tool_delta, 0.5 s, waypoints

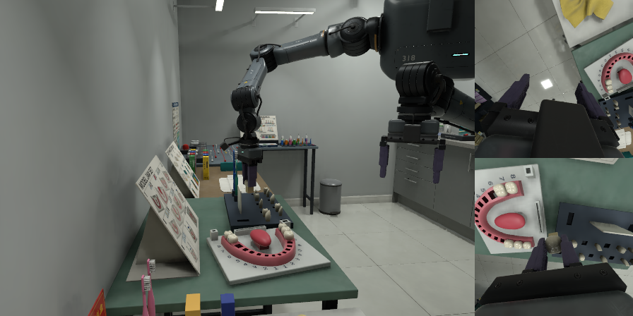R 40 282 1067, 0 100 -1, -41 1 91, 29. L 385 168 695, 0 100 0, -86 0 51, 94. Base. Camera 467, 0 18 98, 100 1 0

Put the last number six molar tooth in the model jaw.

R571399464499499568471
